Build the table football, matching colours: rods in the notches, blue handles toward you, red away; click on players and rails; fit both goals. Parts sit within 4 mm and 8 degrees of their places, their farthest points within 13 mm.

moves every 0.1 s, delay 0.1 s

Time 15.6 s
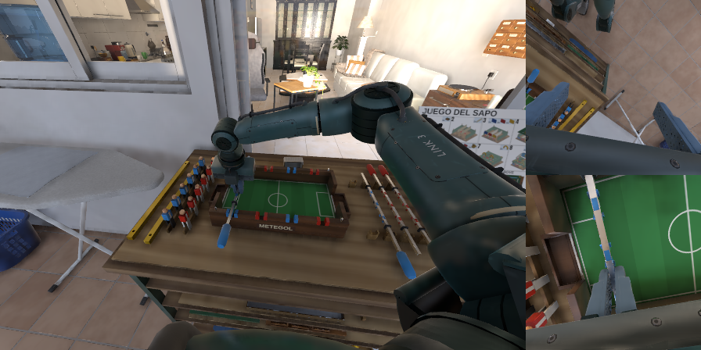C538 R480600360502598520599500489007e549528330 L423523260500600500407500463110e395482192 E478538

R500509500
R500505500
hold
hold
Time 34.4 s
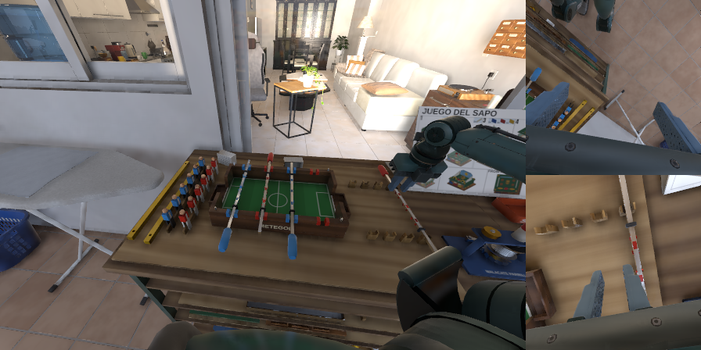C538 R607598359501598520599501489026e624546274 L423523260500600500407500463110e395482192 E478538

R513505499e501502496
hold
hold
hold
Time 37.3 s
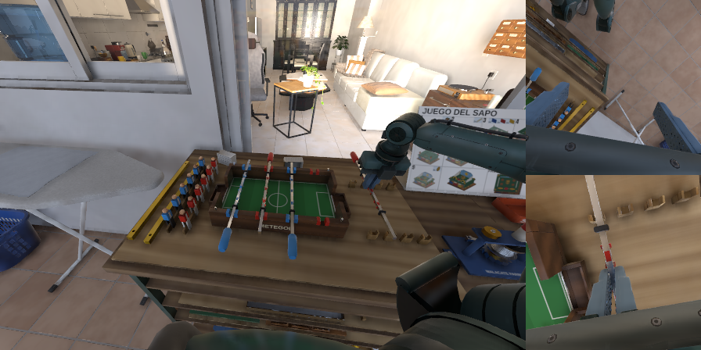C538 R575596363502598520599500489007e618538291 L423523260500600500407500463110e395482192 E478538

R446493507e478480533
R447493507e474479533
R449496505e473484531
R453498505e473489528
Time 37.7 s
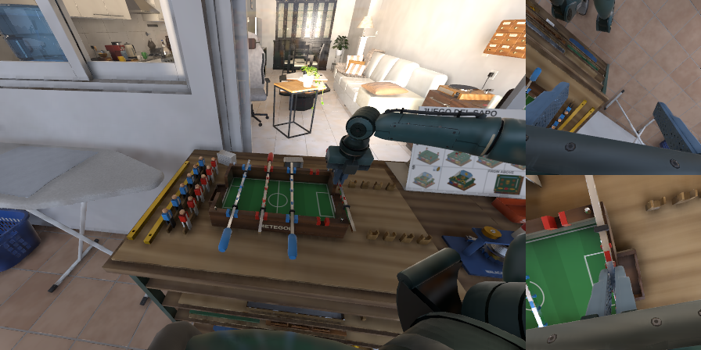C538 R553594366502598520599500489007e607530305 L423523260500600500407500463110e395482192 E478538

R467507503e479494520
R483514502
R494511501
hold
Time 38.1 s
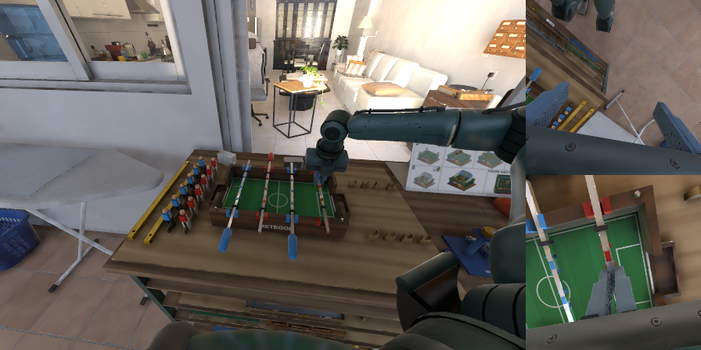C538 R543598367502598520599500489007e601528311 L423523260500600500407500463110e395482192 E478538

hold
hold
hold
R500505500
R500511500
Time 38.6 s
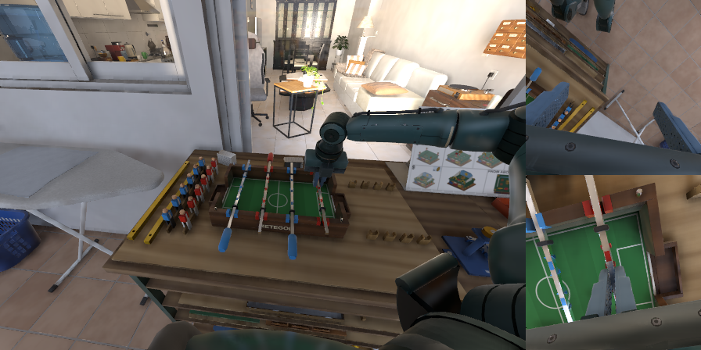C538 R543599367502598520599501489007e601529312 L423523260500600500407500463110e395482192 E478538

R501513500
R500511500
R500506500501500500500
hold
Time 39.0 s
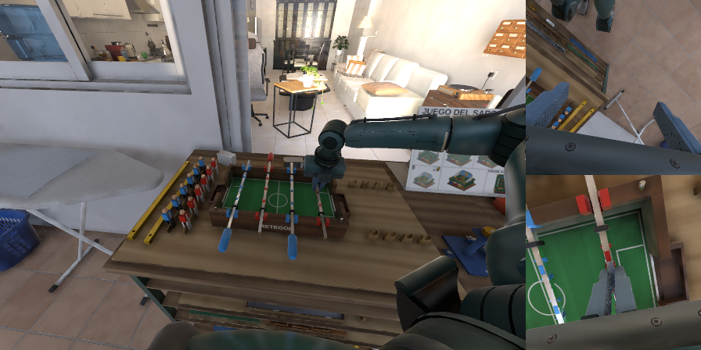C538 R543603367502598521599500489007e600530312 L423523260500600500407500463110e395482192 E478538

hold
hold
R500500500500500500523
hold
hold
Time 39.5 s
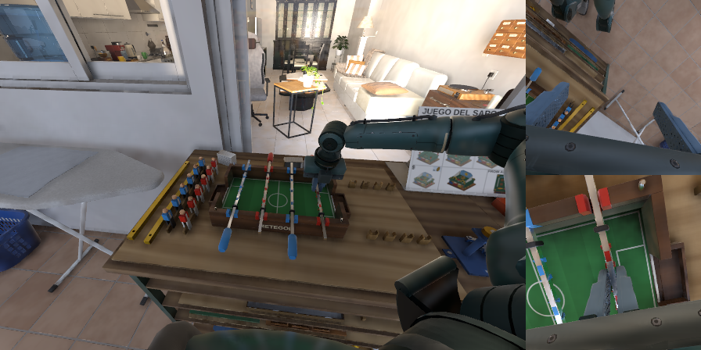C538 R543603367502598521599501489019e600530312 L423523260500600500407500463110e395482192 E478538

hold
hold
hold
R498494500
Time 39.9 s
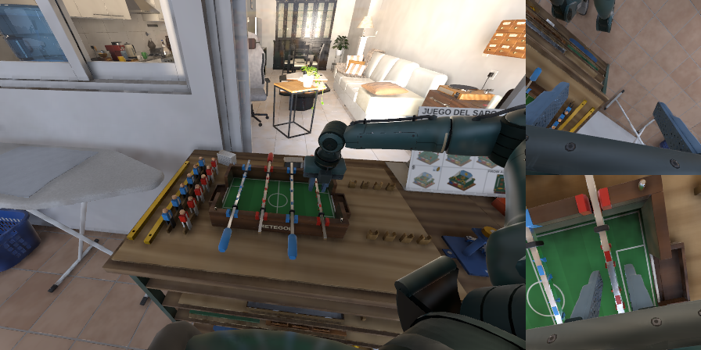C538 R543603367502598521599500489030e600530312 L423523260500600500407500463110e395482192 E478538

R495483499
R485476495
R471476491e486487509
R460481488e478485514
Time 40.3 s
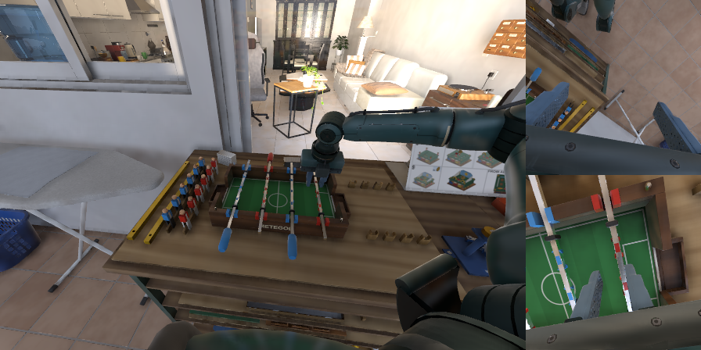C538 R534594364502598521599501489030e597527314 L423523260500600500407500463110e395482192 E478538

R454489487501500500500e471485517
R451496486e466490519
R450498486e462492519
R450500486501500500500
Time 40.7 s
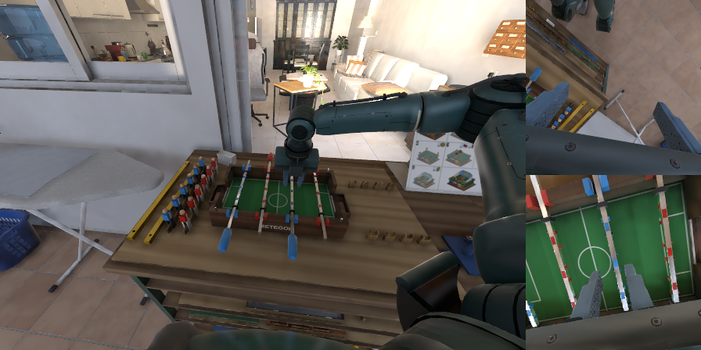C538 R515592358502598522599500489030e583522322 L423523260500600500407500463110e395482192 E478538

R451500486
R451500486
R451500486e455495510
R451500486501500500500
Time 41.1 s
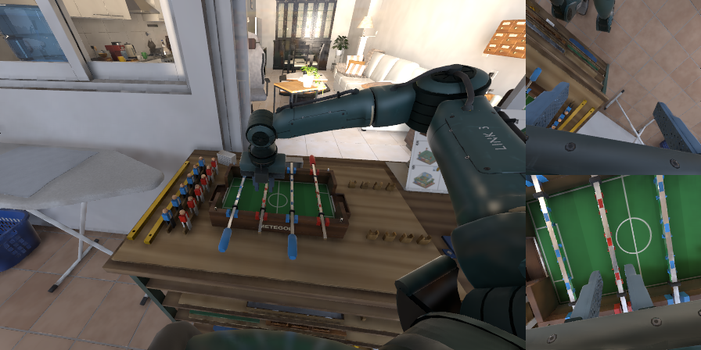C538 R494592352503597523599500489030e564520327 L423523260499600500407500463110e395482192 E478538

R451499486
R451500485
R451500485e453500499
R451500486501500501500e452500496
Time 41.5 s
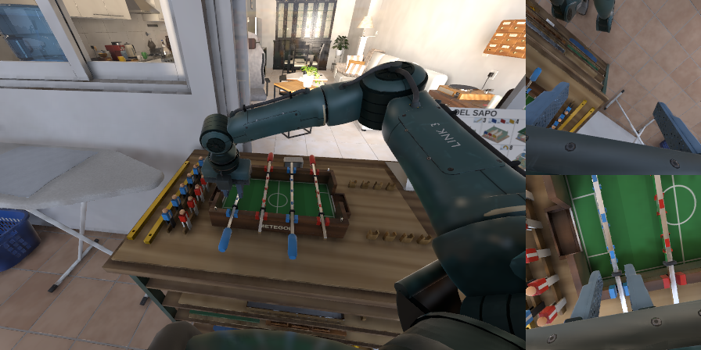C538 R473592346503597524599500489030e544520328 L423523260499600500407500463110e395482192 E478538

R451500486e453502493
R452500486501500500500
R454499487
R461500489
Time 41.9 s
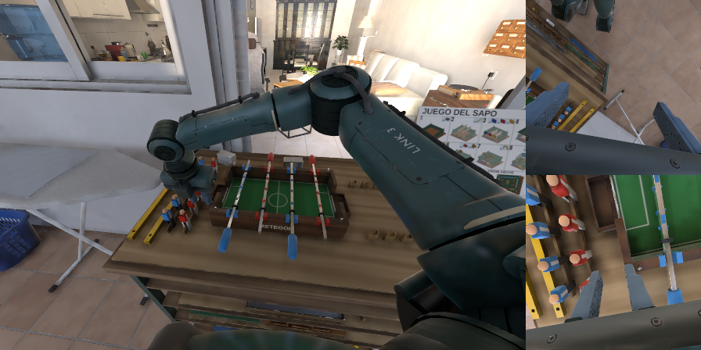C538 R452591340503597525599500488030e523522324 L423523260500600500407500463110e395482192 E478538

R470500492501500501500
R482500495
R493500498
hold
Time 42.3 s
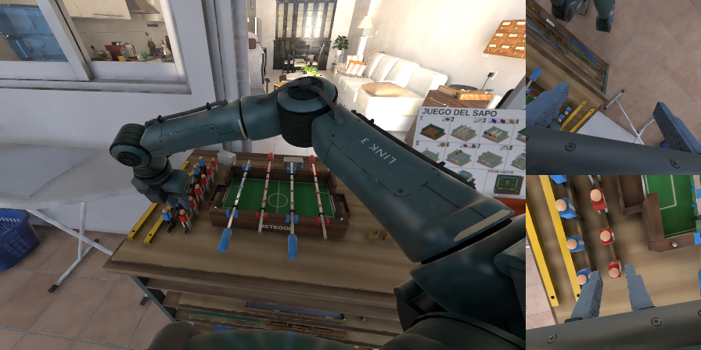C538 R443592337503597526599500488030e515524321 L423523260500600500407500463110e395482192 E478538

hold
R500508500500502500500
R500516499500504500500
R501522499e496509500
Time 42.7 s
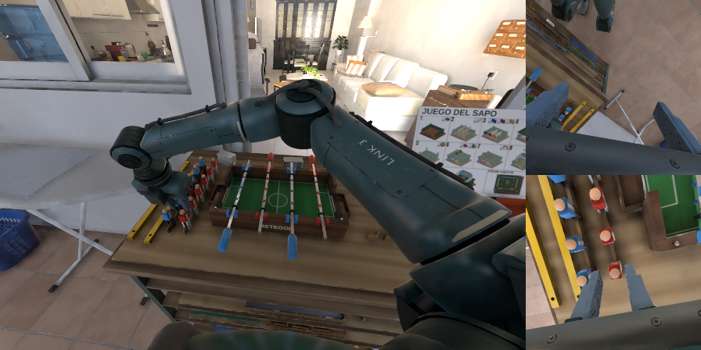C538 R443595337503597526599501485030e514526321 L423523260500600500407500463110e395482192 E478538

R501522500e495509500
R500519500e496509500
R500514500
R500508500
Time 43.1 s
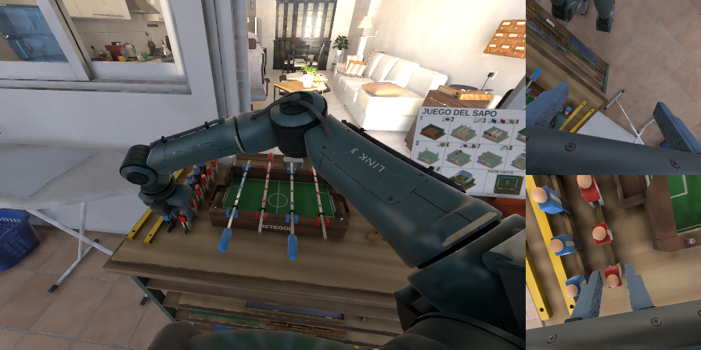C538 R443603337503597525599501485030e513529321 L423523260500600500407500463110e395482192 E478538

hold
hold
hold
R500500500500500499470
hold
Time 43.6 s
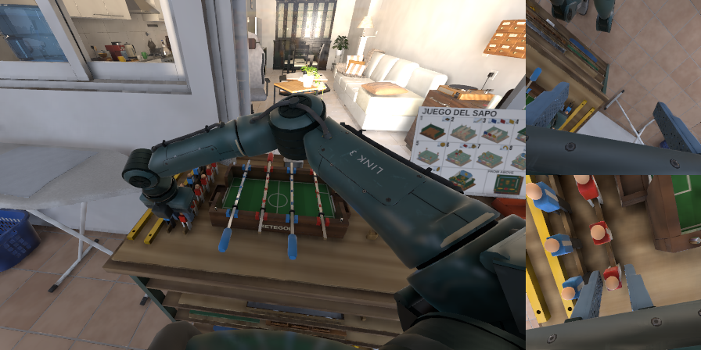C538 R443604337504597526599500485030e513530321 L423523260500600500407500463110e395482192 E478538

hold
hold
hold
hold
R500493500
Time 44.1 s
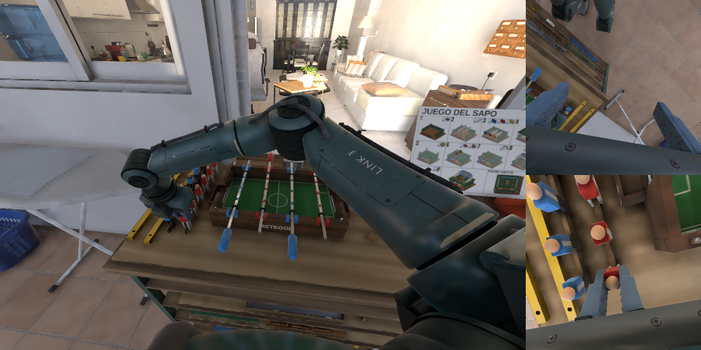C538 R443604337504597526599500485016e513530321 L423523260500600500407500463110e395482192 E478538

R501482500
R505470501
R512461501
R523460502e526474506
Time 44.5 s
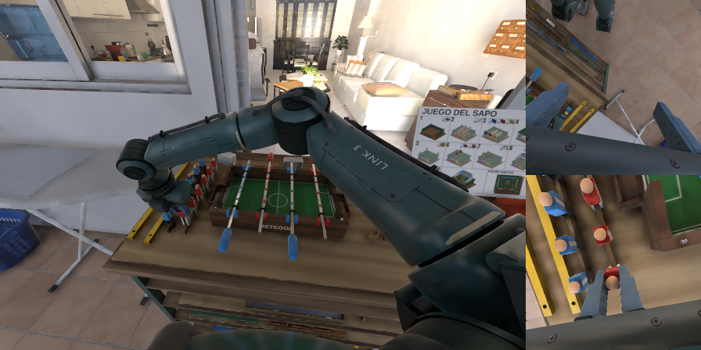C538 R445595337504597526599500485016e517524322 L423523260500600500407500463110e395482192 E478538

R535467504e537474508
R544478505499500500500e545480509
R549491505e549488509
R552499505e551494508
